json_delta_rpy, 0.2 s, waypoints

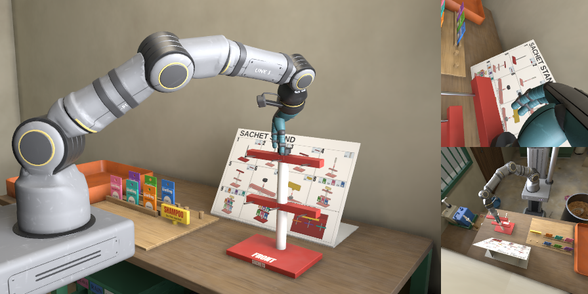R 565 -193 276, 0 0 -100, 75 66 0, 70, tips 15 -4 104, 17 78 106, 3 78 105. Base. Camera -361 -738 481, 77 61 -19, 62 -78 1

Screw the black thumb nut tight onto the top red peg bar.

{"arm": {"position": {"x": 5.6, "y": -17.7, "z": 0.0}, "rotation": {"roll": 0.1, "pitch": 0.1, "yaw": -0.1}, "grip": 0.82, "thumb": {"thumb_x": -0.6, "thumb_y": 4.0, "thumb_z": 0.5}, "index": {"index_x": 0.0, "index_y": 0.2, "index_z": 0.0}, "middle": {"middle_x": 0.0, "middle_y": 0.2, "middle_z": 0.0}}}
